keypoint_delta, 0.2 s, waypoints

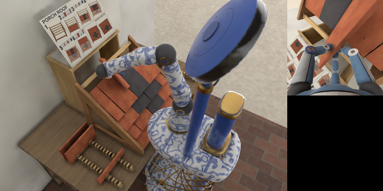R -217 1034 1038, -3 69 72, -69 51 -52, 4, tips 0 -16 145, 3 5 145, -7 5 144. Base. Camera 2173, -1 78 63, 100 1 0

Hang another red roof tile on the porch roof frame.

R466532481546455528507496512t500528481i470479468m531481470 B500500500
